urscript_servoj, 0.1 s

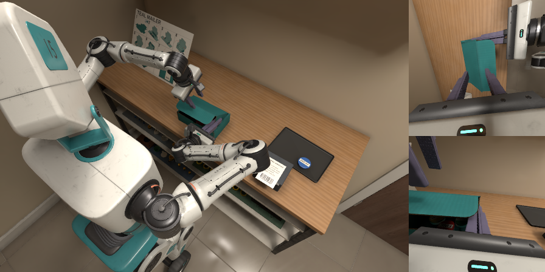R joints 86 21 -124 122 -3 -100 125, 531 -86 891, 97 -2 -23, -3 -100 -5, 2. L joints 105 14 -88 93 85 -92 -10, 502 10 993, 34 1 -94, -94 -2 -34, 50. Torso joints 302. Base. Camera -5 -419 1701, 44 34 -83, 59 -81 -2
servoj([1.5088, 0.3612, -2.1705, 2.1284, -0.0487, -1.7539, 2.1758]) # right
rq_move(251) # right
servoj([1.8330, 0.2477, -1.5345, 1.6319, 1.4879, -1.6033, -0.1662]) # left
rq_move(155) # left
set_torso([0.302])
set_base([0.000, 0.000, 0.0000])

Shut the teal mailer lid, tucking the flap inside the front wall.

servoj([1.5027, 0.3593, -2.1757, 2.1233, -0.0617, -1.7567, 2.1834]) # right
rq_move(229) # right
servoj([1.8195, 0.2541, -1.5675, 1.6509, 1.4733, -1.5663, -0.1589]) # left
set_torso([0.303])
